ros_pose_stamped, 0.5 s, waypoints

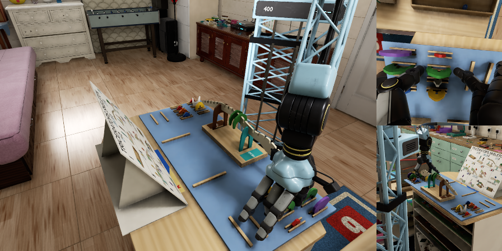R 805 184 827, 6 10 -99, 84 -54 0, 69, tips 0 -47 176, 30 124 157, 0 45 178, -30 123 159. Base. Camera 1263 129 1348, -74 -38 -56, -46 89 -1
pose: {position: {x: 0.8048, y: 0.1837, z: 0.8271}, orientation: {x: -0.876, y: -0.479, z: -0.051, w: 0.030}}
gripper: {position: 0.0688}
thumb: {thumb_x: 0.0000, thumb_y: -0.0474, thumb_z: 0.1759}
index: {index_x: 0.0303, index_y: 0.1245, index_z: 0.1571}
middle: {middle_x: 0.0000, middle_y: 0.0448, middle_z: 0.1780}
ring: {ring_x: -0.0303, ring_y: 0.1228, ring_z: 0.1588}
base: {forward: 0.0000, left: 0.0000, turn_left: 0.000}

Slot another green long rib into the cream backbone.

pose: {position: {x: 0.8049, y: 0.1837, z: 0.8272}, orientation: {x: -0.876, y: -0.480, z: -0.048, w: 0.027}}
gripper: {position: 0.0511}
thumb: {thumb_x: 0.0000, thumb_y: -0.0382, thumb_z: 0.1759}
index: {index_x: 0.0303, index_y: 0.1243, index_z: 0.1572}
middle: {middle_x: 0.0000, middle_y: 0.0352, middle_z: 0.1781}
ring: {ring_x: -0.0303, ring_y: 0.1253, ring_z: 0.1563}
base: {forward: 0.0003, left: 0.0000, turn_left: 0.000}
